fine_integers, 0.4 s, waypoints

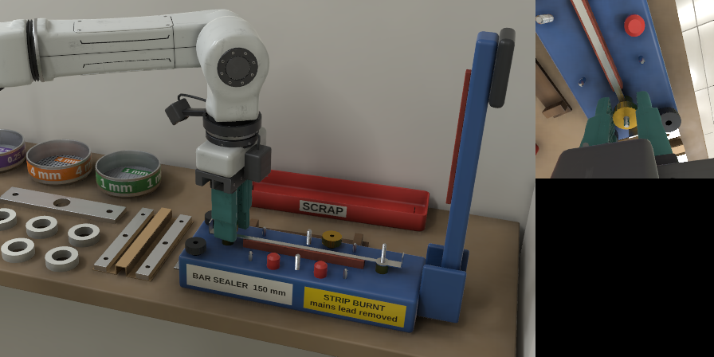R 771 -297 80, 0 0 -100, -93 35 0, 24. Camera -92 -416 618, 88 8 -48, 10 -99 3
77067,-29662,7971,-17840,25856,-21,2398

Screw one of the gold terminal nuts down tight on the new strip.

76641,-29512,7971,-8874,30129,-31,1944
